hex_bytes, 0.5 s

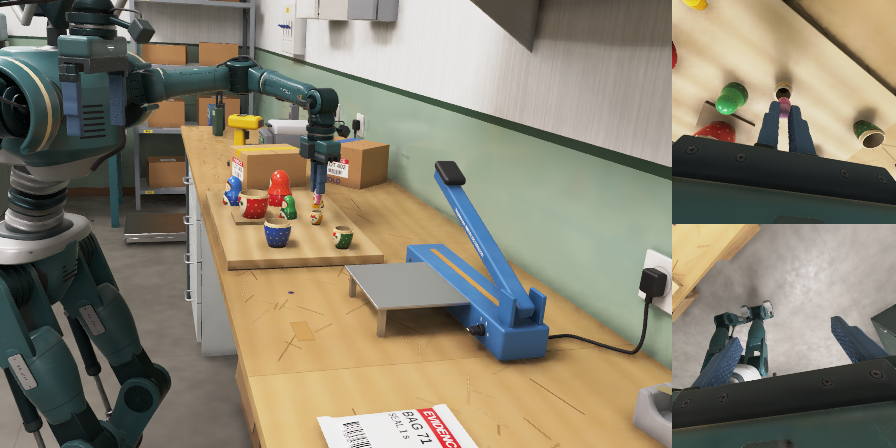R -339 151 967, 0 100 0, -17 0 -99, 110. L -24 377 1567, 0 100 0, 57 0 -82, 12. Base. Camera 1373, 2 28 96, 100 -5 0

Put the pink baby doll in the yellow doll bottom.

8008008008008008000007FF7FA8DE800800800ED1800800800
